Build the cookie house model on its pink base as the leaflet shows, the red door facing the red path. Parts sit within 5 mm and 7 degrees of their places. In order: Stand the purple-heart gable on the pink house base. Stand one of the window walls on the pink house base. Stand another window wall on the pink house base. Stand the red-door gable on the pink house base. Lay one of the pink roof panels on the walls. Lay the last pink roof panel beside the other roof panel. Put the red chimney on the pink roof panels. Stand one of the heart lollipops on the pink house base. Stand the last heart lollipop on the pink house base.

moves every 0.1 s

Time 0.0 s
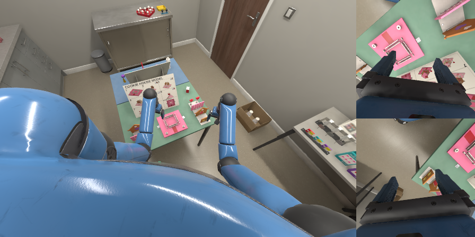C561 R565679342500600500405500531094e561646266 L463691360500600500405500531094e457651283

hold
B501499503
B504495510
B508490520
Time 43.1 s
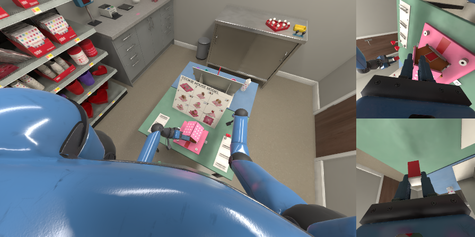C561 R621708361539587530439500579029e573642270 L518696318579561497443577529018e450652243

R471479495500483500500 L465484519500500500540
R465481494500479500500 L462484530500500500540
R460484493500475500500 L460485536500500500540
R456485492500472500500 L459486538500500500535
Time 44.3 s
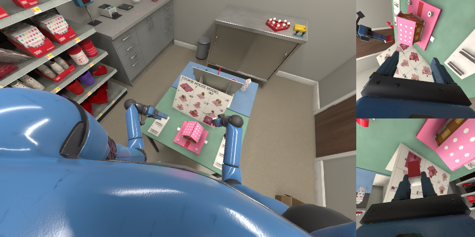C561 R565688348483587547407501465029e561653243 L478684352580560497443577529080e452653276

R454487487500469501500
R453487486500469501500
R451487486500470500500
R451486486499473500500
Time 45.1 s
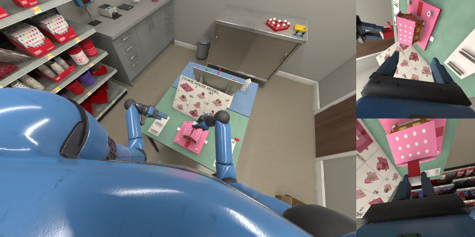C561 R531682338457587525451501413029e558652246 L478684352580560497443577529080e452653276

R494515498500494501500
hold
hold
hold
hold
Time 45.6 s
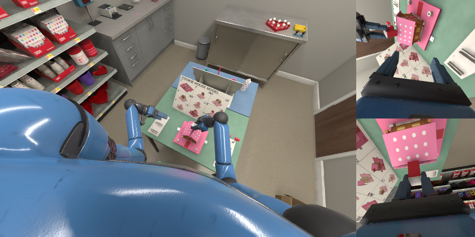C561 R530685337455586524454500411029e558652245 L478684352580560497443577529080e452653276

R500504500499500499500
R499508500
R499509500
R500508499
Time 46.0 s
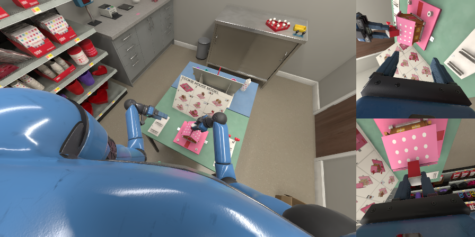C561 R530688337456587523454500411029e558652245 L478684352580560497443577529080e452653276

R500504499
R500501500
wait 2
R500500500500500500513
hold
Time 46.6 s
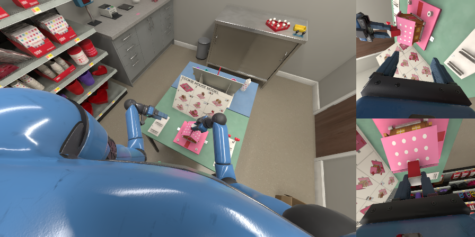C561 R530689337456587523454500411029e558652245 L478684352580560497443577529080e452653276

hold
hold
hold
hold
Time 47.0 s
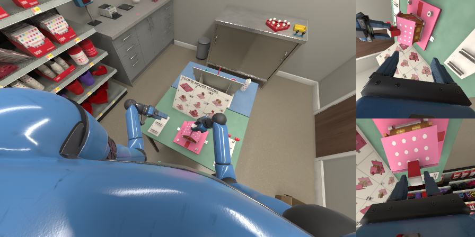C561 R530689337456587523454500411042e558652245 L478684352580560497443577529080e452653276

R500495500
R500485500
R503479499500500499500
R507479499499500499500
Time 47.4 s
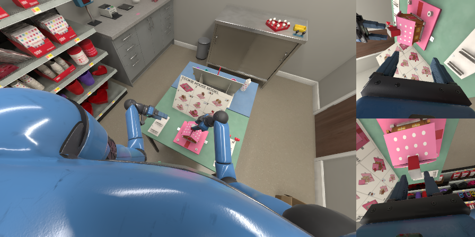C561 R531683337457587523454500411042e558652246 L478684352580560497443577529080e452653276

R518487498498500497494
R535499497497500495500
R548511495496500492500
R555519494494500489500
